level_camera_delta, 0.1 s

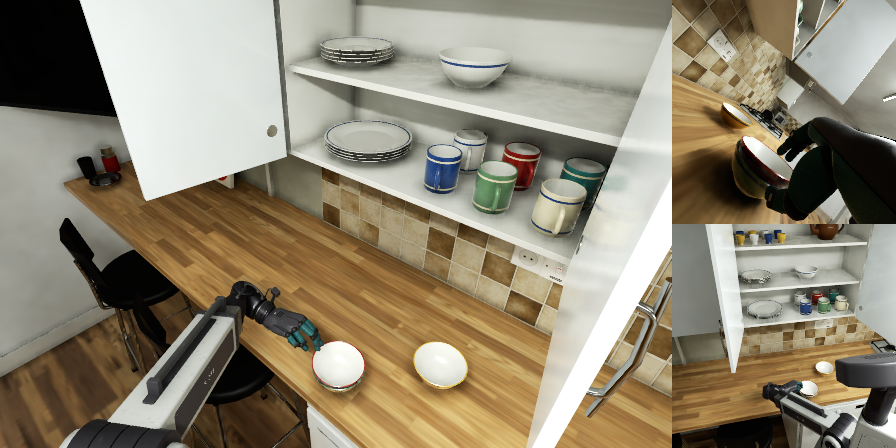R -75 862 694, 55 77 -33, 66 -64 -40, 43, tips 15 18 122, 24 76 123, 6 76 123, -8 31 77, -18 32 69. Camera 1863, -1 56 83, 100 1 0

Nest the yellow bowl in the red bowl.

R498498504501499503499t500501500i500500500m500500500r500500501l500500502
